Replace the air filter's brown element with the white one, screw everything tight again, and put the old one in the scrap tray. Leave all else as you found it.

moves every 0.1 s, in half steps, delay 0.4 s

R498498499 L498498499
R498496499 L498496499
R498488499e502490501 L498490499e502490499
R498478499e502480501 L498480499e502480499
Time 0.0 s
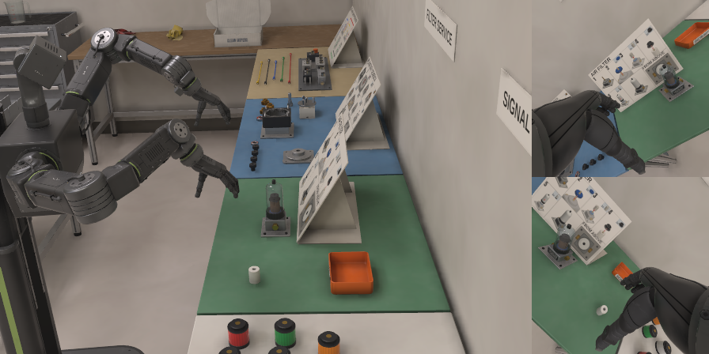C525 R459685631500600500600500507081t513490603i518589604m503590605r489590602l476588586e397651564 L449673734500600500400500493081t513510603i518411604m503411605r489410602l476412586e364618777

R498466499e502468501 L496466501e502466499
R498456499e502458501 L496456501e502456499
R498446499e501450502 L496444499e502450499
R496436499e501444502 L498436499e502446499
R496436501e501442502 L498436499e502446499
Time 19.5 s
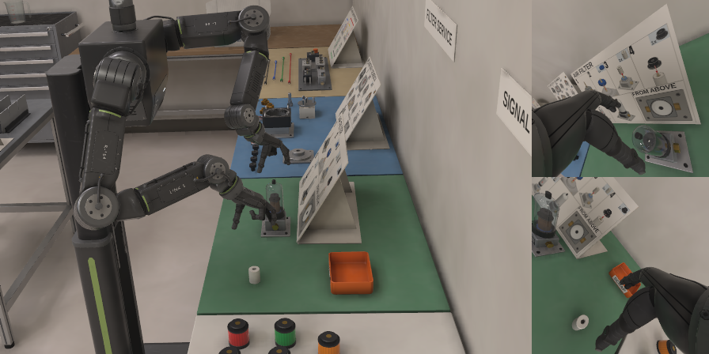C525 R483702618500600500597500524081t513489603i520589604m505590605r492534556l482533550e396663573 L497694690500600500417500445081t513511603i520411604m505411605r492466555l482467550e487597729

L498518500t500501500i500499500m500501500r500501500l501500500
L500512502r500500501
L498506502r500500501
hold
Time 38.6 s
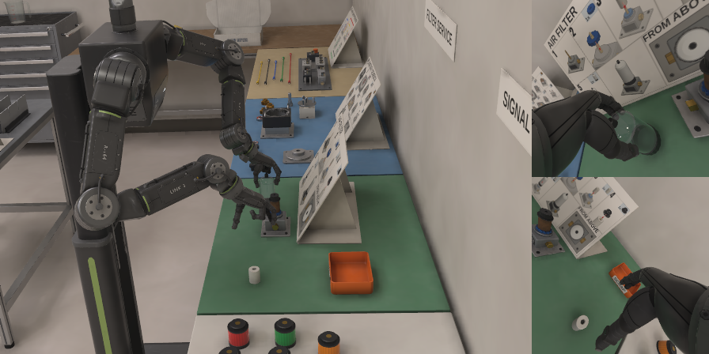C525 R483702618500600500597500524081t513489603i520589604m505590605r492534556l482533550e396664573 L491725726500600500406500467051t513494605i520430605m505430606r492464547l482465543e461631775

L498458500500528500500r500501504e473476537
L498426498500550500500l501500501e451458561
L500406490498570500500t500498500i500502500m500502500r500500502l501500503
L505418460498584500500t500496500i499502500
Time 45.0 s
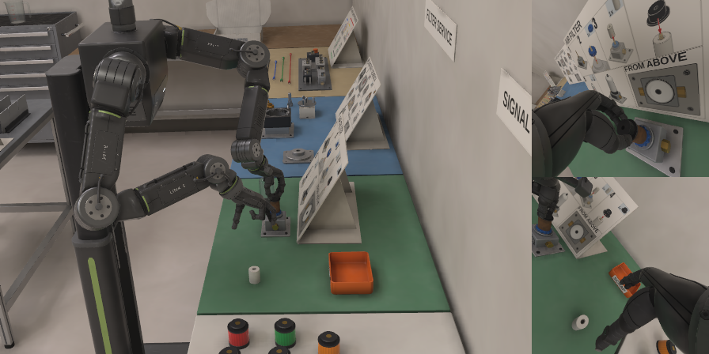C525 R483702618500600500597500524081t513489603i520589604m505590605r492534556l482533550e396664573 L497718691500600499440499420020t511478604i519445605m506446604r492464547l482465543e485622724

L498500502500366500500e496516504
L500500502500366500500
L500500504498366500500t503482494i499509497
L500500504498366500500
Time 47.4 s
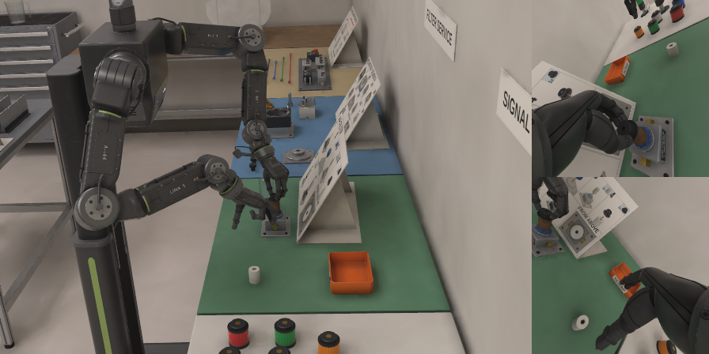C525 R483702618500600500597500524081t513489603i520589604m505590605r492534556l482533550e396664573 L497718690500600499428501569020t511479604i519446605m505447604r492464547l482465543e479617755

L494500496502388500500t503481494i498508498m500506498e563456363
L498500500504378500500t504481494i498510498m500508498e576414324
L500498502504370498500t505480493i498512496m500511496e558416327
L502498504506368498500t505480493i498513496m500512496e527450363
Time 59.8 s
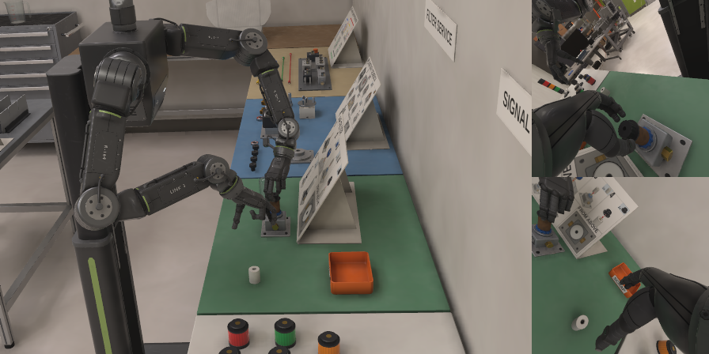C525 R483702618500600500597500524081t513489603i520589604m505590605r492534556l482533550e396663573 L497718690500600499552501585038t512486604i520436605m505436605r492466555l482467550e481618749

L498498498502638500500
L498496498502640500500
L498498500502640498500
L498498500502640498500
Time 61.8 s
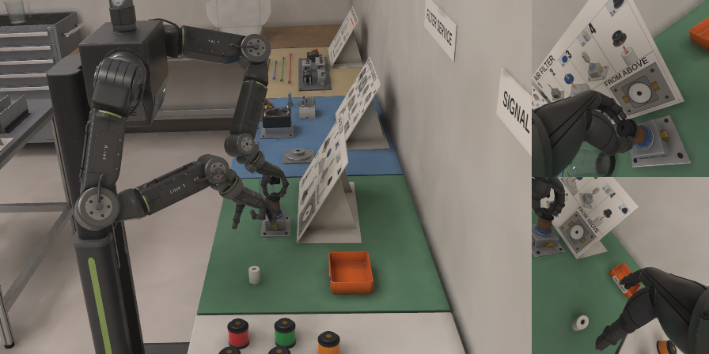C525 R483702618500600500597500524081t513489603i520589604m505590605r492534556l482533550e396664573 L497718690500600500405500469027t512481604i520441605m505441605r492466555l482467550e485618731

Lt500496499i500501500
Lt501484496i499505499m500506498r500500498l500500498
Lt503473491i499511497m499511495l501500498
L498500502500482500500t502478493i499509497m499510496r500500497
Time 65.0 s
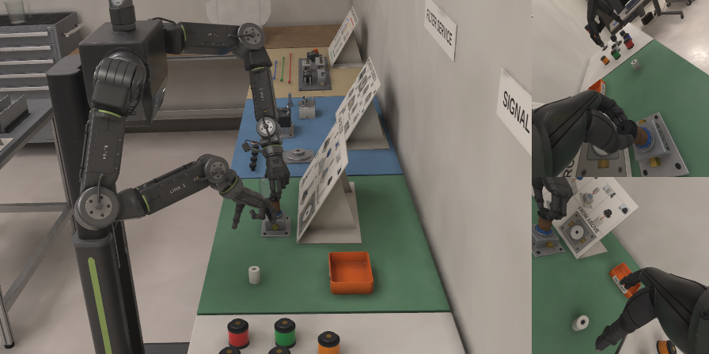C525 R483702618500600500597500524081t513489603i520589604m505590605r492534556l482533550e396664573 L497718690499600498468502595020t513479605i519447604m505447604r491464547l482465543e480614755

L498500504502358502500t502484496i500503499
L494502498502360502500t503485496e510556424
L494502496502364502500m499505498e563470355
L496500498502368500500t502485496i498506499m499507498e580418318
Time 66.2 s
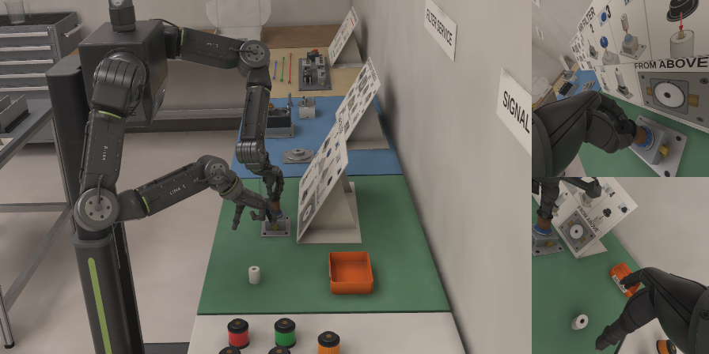C525 R483702617500600500597500524081t513489603i520589604m505590605r492534556l482533550e396663573 L497718690501600500453500412019t513478604i520446605m505446605r491464547l482465543e485621723

Lt501493498i499503499m500503499
L498498500500502500500t500499500i500501500m500501500
L498498500500508500500t500501500i501500500m500500499
L498498500500516500500t500502500i500499500m500499500
L498500500498536500500t500502500i500498500m500498500
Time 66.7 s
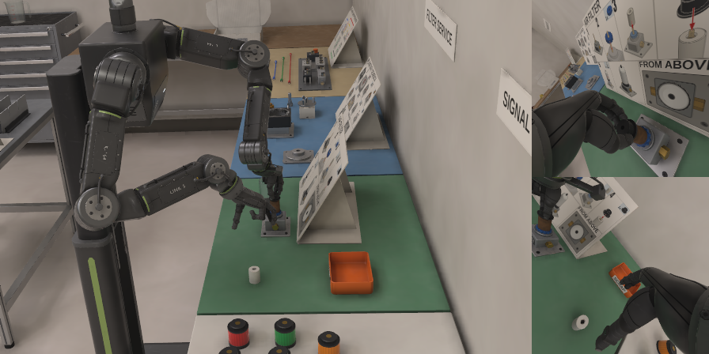C525 R483702618500600500597500524081t513489603i520589604m505590605r492534556l482533550e396664573 L497718690500600500456500410020t513478604i520445605m505445605r491464547l482465543e485621721

L498500502498574500500t500503500i500497500m500498500e503490528
L498500504500608500500t500507500i500493500m500492500r500501502l500501502e499500564
L498500504500630500500t500506500m500492500r500501503e490516602
L496500504498636500500t500504500m500494500r500502506l501502505e479524628
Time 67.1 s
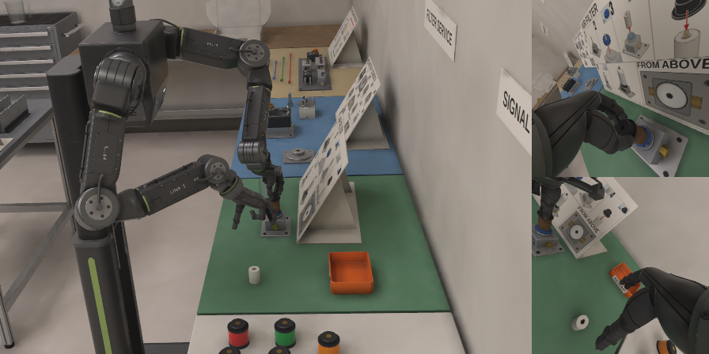C525 R483702618500600500597500524081t513489603i520589604m505590605r492534556l482533550e396664573 L497717690500600500451500413024t513480604i520444605m505443605r491464547l482465543e485620721

L496500502498638498500t500501500i500498500l500500503e467522643
L496498502498638498500r500500503l500500502e457518641
L496498502498640498500r500500502l500500501e451510631
L498498502498640498500l500500501e460490603
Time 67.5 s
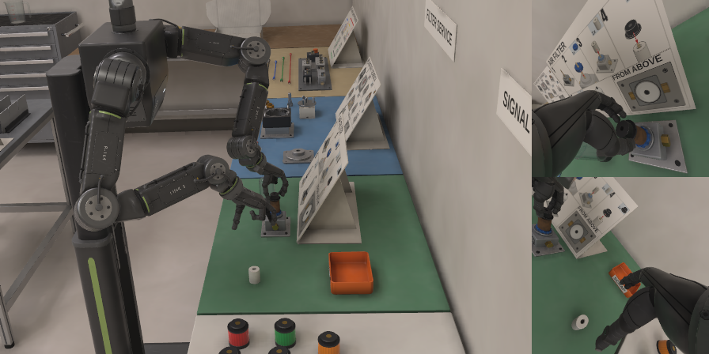C525 R483702617500600500597500524081t513489603i520589604m505590605r492534556l482533550e396664573 L497718690499600500410499457037t512486604i520437605m505436605r491465549l481466544e485620729

L498498504496640498500r500500502
L500498502496640498500l501500501
L500498502498640500500l501500501
L498498502498640500500
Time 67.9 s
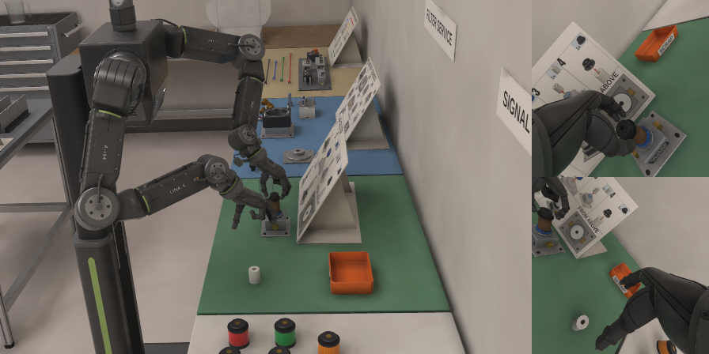C525 R483702618500600500597500524081t513489603i520589604m505590605r492534556l482533550e396664573 L497718690499600501407499536038t512486604i520436605m505435605r491466553l482467547e479623752

L498498504500640500500l500500501e525482451
L498496504500640500500e521508448
L498498504502640500500e513536450
L498498504502638502500e505556450
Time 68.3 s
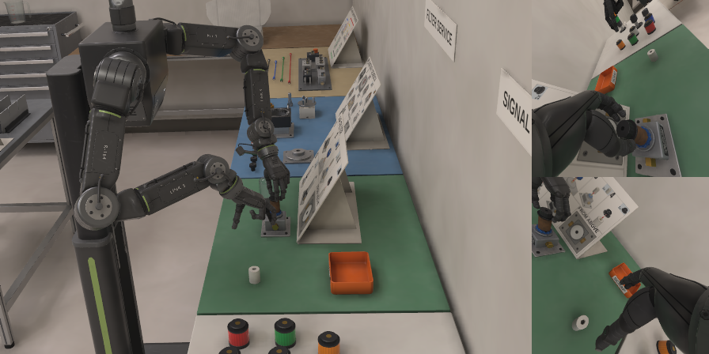C525 R483702618500600500597500524081t513489603i520589604m505590605r492534556l482533550e396664573 L497718690501600500463500593038t512486604i520436605m505435605r491466555l482467549e478617758

L500500506504638500500e503564440
L500500506504638500500
L500500504502638500500
L498500500502638500500
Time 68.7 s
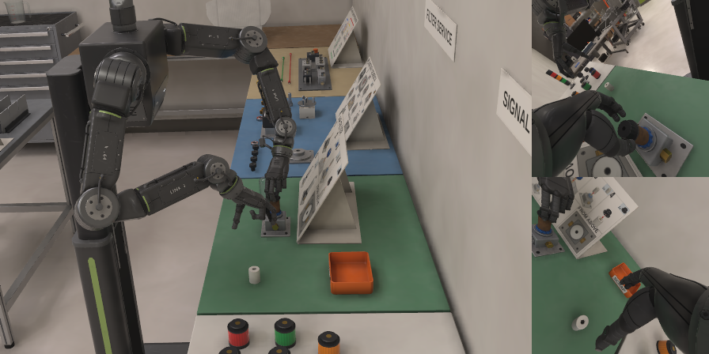C525 R483702618500600500597500524081t513489603i520589604m505590605r492534556l482533550e396664573 L497717690501600499543501590038t512486604i520436605m505435605r491466555l482467549e481616750

L498498498502638500500
L498498498502640500500
L498498500502640500500
L498498500502640500500
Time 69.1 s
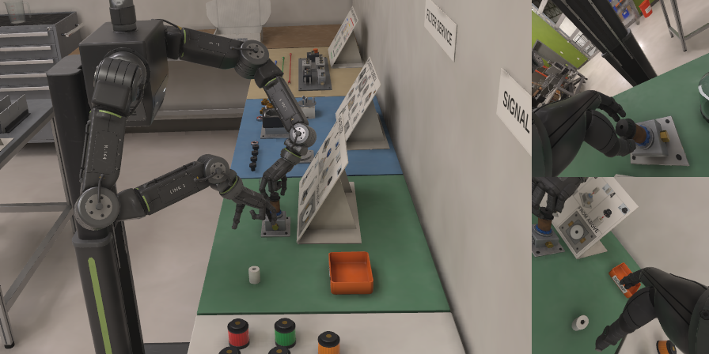C525 R483702618500600500597500524081t513489603i520589604m505590605r492534556l482533550e396663573 L497718691501600499595500531038t512486604i520436605m505435605r491466555l482467549e482625738

L498498500502640498500
L498498500502640498500e503480464
L498498500502640498500e504484482
L498498500502638500500e504484496
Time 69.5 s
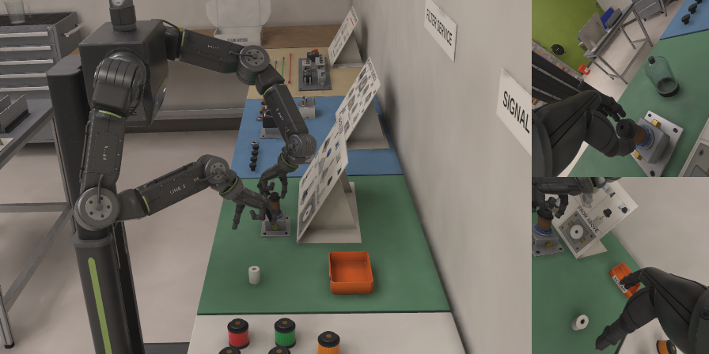C525 R483702618500600500597500524081t513489603i520589604m505590605r492534556l482533550e396663573 L497718690500600499587499451038t512486604i520436605m505435605r491466555l482467549e484625722

L498498500500638498500e506476504
L498498500500638498500
L496500500500640500500e506470514
L496500500500640500500e505486546
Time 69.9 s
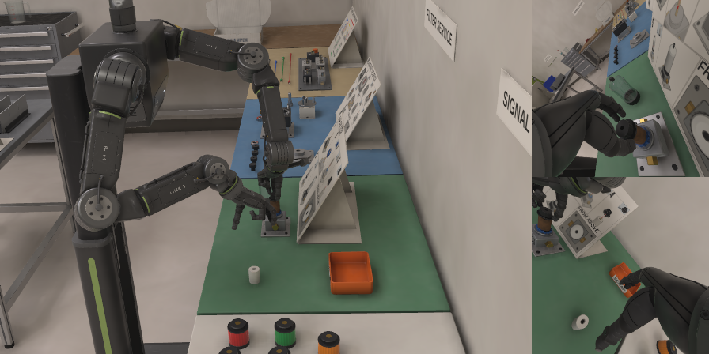C525 R483702617500600500597500524081t513489603i520589604m505590605r492534556l482533550e396664573 L497718691500600500524500403038t512486604i520436605m505435605r491466555l482467549e484621716

L496500500500638500500e500510588
L496500502500622500500t500496500i500504500m500504500l501501501e496518602
L496498502500584498500t500490500i500510500m500510500e494516584
L496498502498546498500t500494500i499502500m500502500
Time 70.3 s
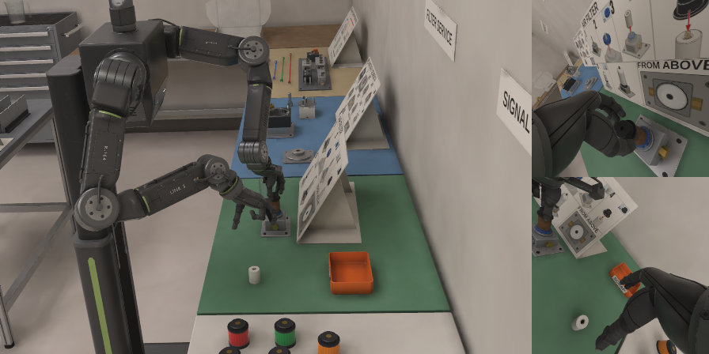C525 R483702617500600500597500524081t513489603i520589604m505590605r492534556l482533550e396664573 L497718690500600500445500417038t512486604i520436605m505435605r491466555l482467549e485616716

Lt501500500i499500500m500501500
Lt500501500i500503500m500503500
Lt501492498i500505499m500505499l500500499
Lt502479494i499511497m500510496r500500498l500500498
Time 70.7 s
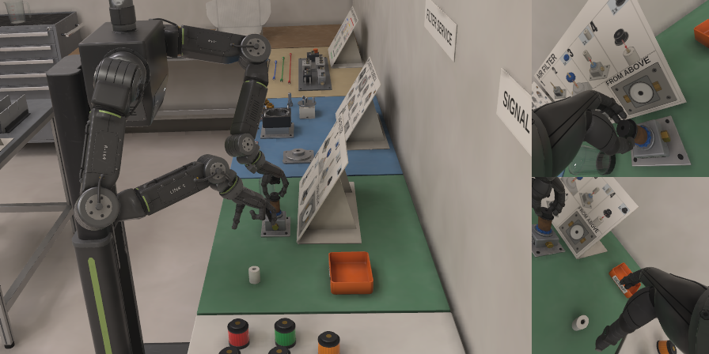C525 R483702618500600500597500524081t513489603i520589604m505590605r492534556l482533550e396664573 L497718690500600501405500467027t512481604i520442605m505441605r491466555l482467550e485618730

Lt500498500i500502500m500501500r500501500l500499500
L500498504500496500500t500493499i499504500m500505499
L500498504500464500500t501481494i499510498m499510497r500500498l500499499
L500500502500422500500t503470488i498515495m499515494
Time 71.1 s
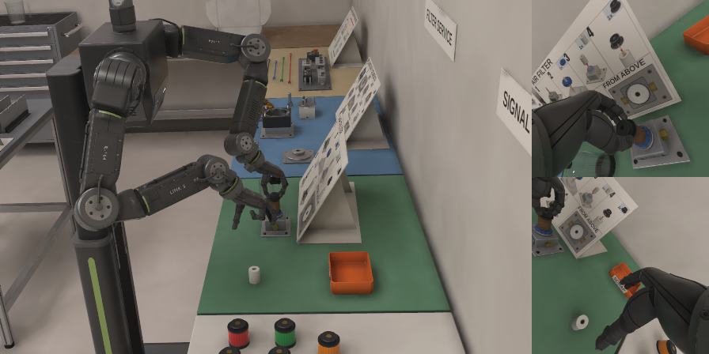C525 R483702617500600500597500524081t513489603i520589604m505590605r492534556l482533550e396664573 L497718690500600500404500472022t513478604i520444605m505443605r491466555l482467550e485618733

L498500502500388500500t502472488i498513495m499513494e499522446
L498500502500374500500t502473490i498512496m500513495r500500498l501500498e502504424
L498500502502370500500t502476491i499511497m500511496r500500498e502490418
L498498502502370500500t501478492i499510497m500510496r500500498l501500498e499496434
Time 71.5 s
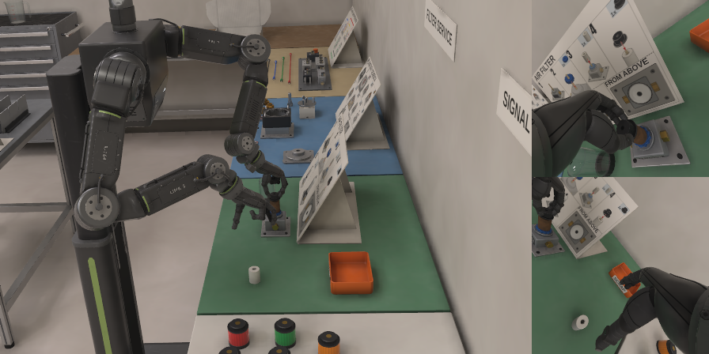C525 R483702618500600500597500524081t513489603i520589604m505590605r492534556l482533550e396664573 L497717690500600499408500462020t513478604i520446605m505445605r491466554l482466549e485619733

L496498502500370500500t501481494i499508498m499509497r500500498l500500498e497500450
L496500502500368500500t501484495i499506498m500508497r500500498e495504466
L498500502500368500500t502487496m500507498r500499498l500500498e496508478
L498500502500368500500t502488497i499505498m500506498r500499498e496514494
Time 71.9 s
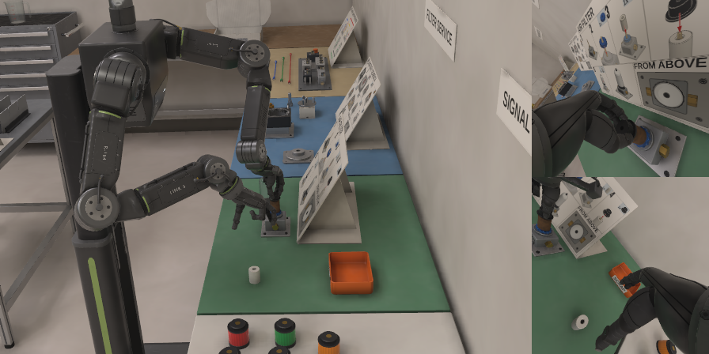C525 R483702617500600500597500524081t513489603i520589604m505590605r492534556l482533550e396664573 L497718690500600500457500410019t513477604i520447605m505445605r491466551l482466547e485621723

L498500500498370500500t502489497l500499498
L498500500498370500500t502488497r500499499
L498500500498370502500t502486496i498507498m500508497r500499499e495524546
L498500500498370502500t502483495i498509497m500510496
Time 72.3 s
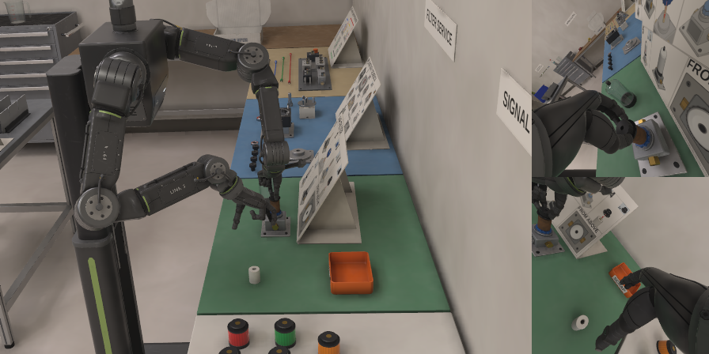C525 R483702618500600500597500524081t513489603i520589604m505590605r492534556l482533550e396663573 L497717690500600500533500406020t512478604i521446605m505444605r492466549l482466545e484621716

L498498500498370500500t502481494i498510497m500510496r500499499
L498500502500370500500m500511496
L498498502500370500500i498511497
L498498500498370500500t501483495i498509498m499509497
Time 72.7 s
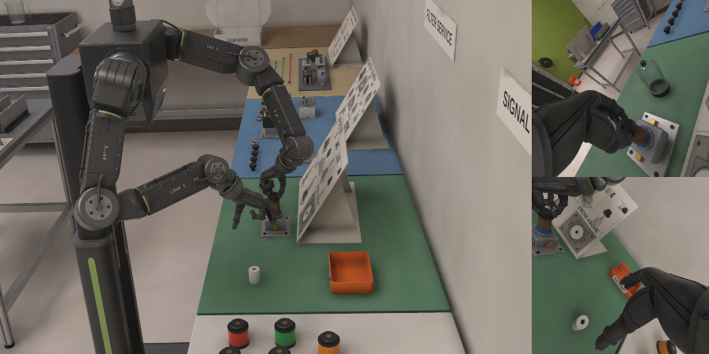C525 R483702618500600500597500524081t513489603i520589604m505590605r492534556l482533550e396664573 L497717690500600500589500455020t513477604i520445605m505444605r492465548l482465543e484625720

L500498500498370500500t501481494i498510497
L500500500498370500500t501482495i498509497e474482603
L500500500498370500500t501484495m500508497
L500500500498370500500t501485496i498508498
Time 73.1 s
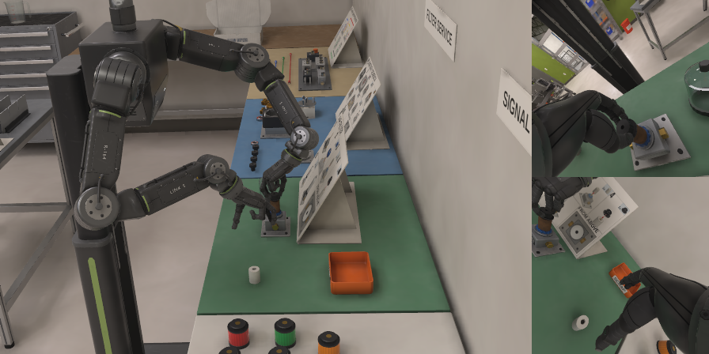C525 R483702618500600500597500524081t513489603i520589604m505590605r492534556l482533550e396663573 L497717690500600501595500531019t513477604i521446605m506445605r492464547l482465543e483626734

L500498500498368500500m500507498
L498498498498370500500t500486496m500507498
L498498498496372500500e522436480
L500498500498376498500t499486496i499507498m501506498e517462476
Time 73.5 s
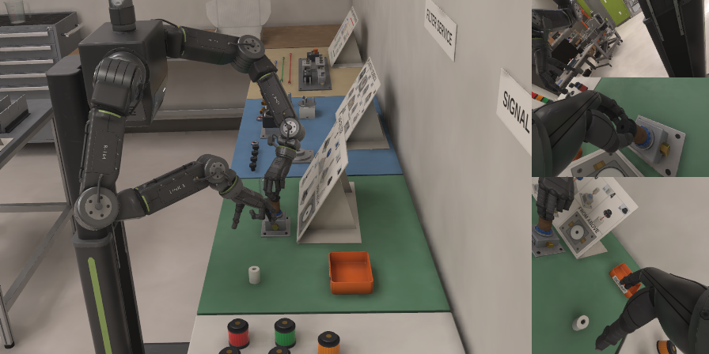C525 R483702618500600500597500524081t513489603i520589604m505590605r492534556l482533550e396664573 L497717690500600501547499588019t514477604i520446605m505445605r492464547l482465543e479623751

L502500502500380498500t500486496i499505498m501504498e504498492
L500500504504384500500t500486497i500503499m500503499e486538514
L498500502504394500500t500487497e471570531
L498500502502402500500t500486497e461588533
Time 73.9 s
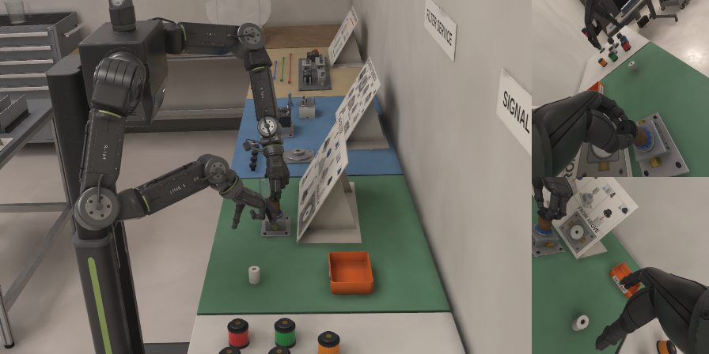C525 R483702618500600500597500524081t513489603i520589604m505590605r492534556l482533550e396664573 L496717690499600498472501596020t513479605i519447605m505446605r492464547l482465543e480615755

L498502504502414500500t501485496i499505499m500505498
L498502504502422500500t501486497
L498498502502442500500t501487497
L498494500t500489497i499505498m500505498
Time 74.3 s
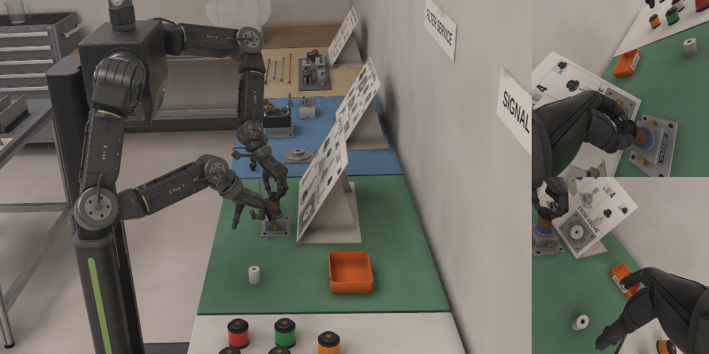C525 R483702618500600500597500524081t513489603i520589604m505590605r492534556l482533550e396663573 L497717690500600499418500558020t513479604i520447605m505445605r492464547l482465543e478618756

L498488500500488498500
L498486502t499493498i499503499m500503499
L498480502t500493498r500500501l500500501
L498476500t501491498i499504499m500504498
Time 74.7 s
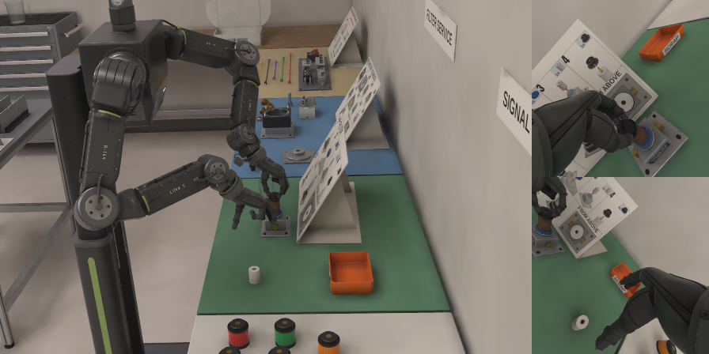C525 R483702618500600500597500523081t513489603i520589604m505590605r492534556l482533550e396663573 L497717690499600500402499518020t513478605i520446606m505445605r492464547l482465543e474629757

L498478500t501489497i499505499m500506498
L498486500t501488497i499506499r500500499l500500499
Lt501487497i499506498
hold
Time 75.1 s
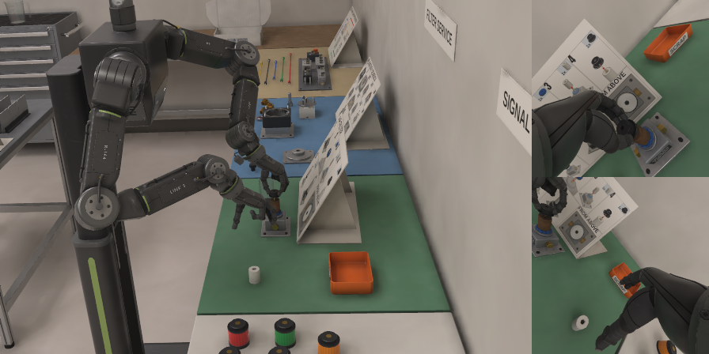C525 R483702618500600500597500524081t513489603i520589604m505590605r492534556l482533550e396663573 L497715690500600500401500516021t512478604i520445605m505444606r492464547l482465543e474629758

L498498500
Lt501489497
hold
hold
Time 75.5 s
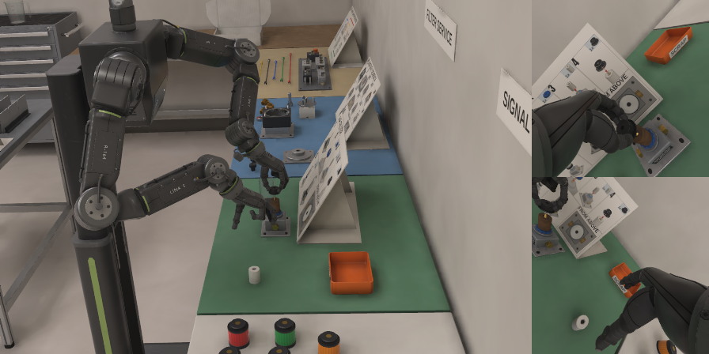C525 R483702618500600500597500524081t513489603i520589604m505590605r492534556l482533550e396663573 L497712690500600500401500516020t512478604i520446605m505444605r492464547l481465543e474628758

Lt502489497i499505499
L498500500t502488497
hold
hold
R498500504i500499501 L498494500
